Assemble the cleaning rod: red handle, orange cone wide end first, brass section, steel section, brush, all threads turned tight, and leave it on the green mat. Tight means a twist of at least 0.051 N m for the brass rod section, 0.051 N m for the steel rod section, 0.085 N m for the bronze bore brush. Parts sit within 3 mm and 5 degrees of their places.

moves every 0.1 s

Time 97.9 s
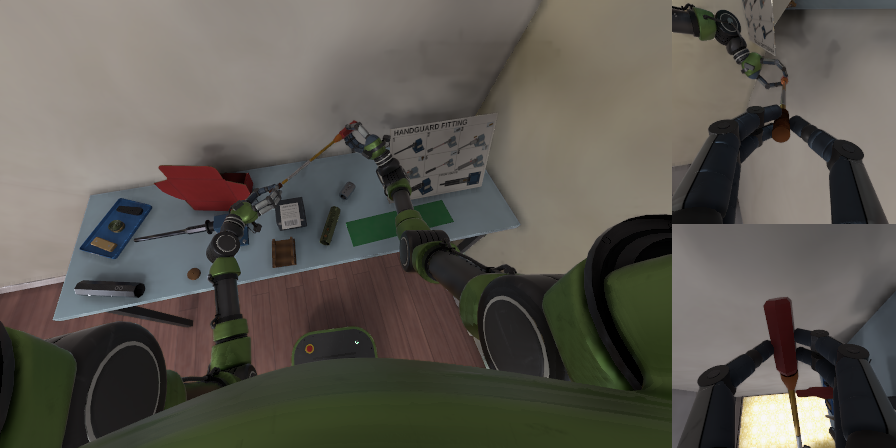C562 R511656425428503570503600499019t500482644i512517646m488518646e553639306 L451660366570496571435536567009t500514645i512489646m488487646e447654231

L500500499470501469500t500505500i500493500m500494500
L499500498459501459500t500512500i500485500m500487500
L497500498454502454500t500509500i500488500m500490500
L498500498452502453500i500493500m500494500
L498499497451503452500i500498500
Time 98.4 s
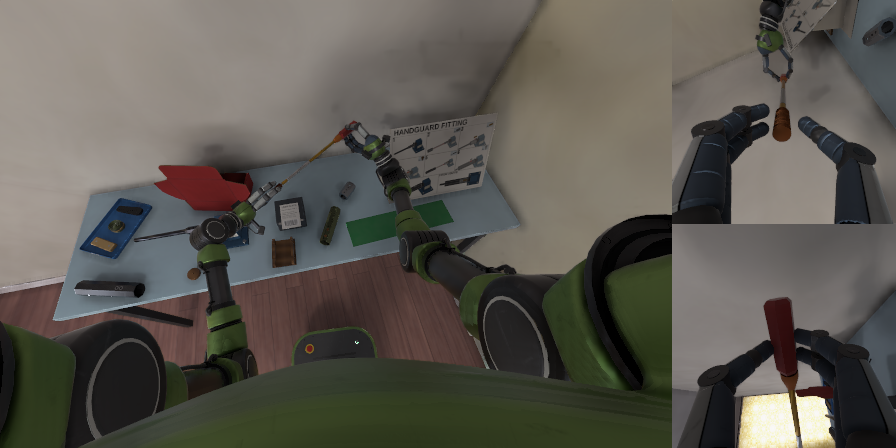C562 R511656425428503569503600499019t500482644i512517646m488518646e553639305 L451661366569495572480595526032t500525645i512476647m488476647e445655238

L499499497451503452500
L499499496452503452500
L499499496452504452500
L499498497452504451500
L499498497453504451500
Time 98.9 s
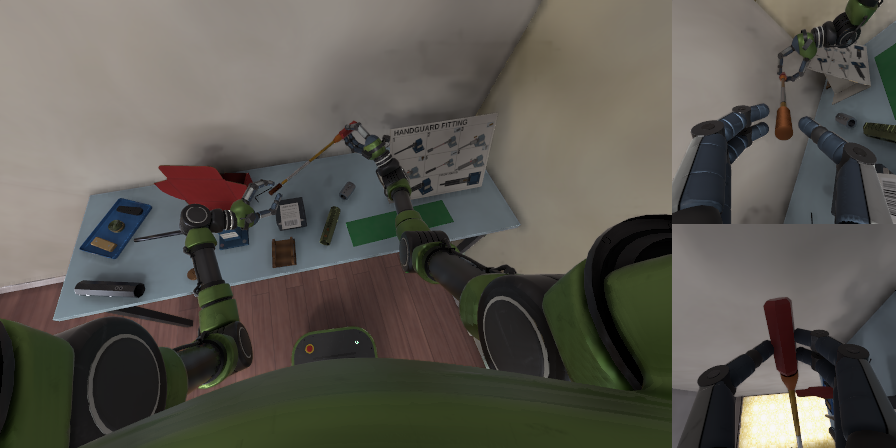C562 R511656425428503570503600499019t500482644i512517646m488518646e553639305 L451660365569496572543583464032t500525645i512476647m488476647e439654251

L500499498453504451500
L500499498453504452500
L500499498453504452500
L500499498453503452500
L500499498452503451500
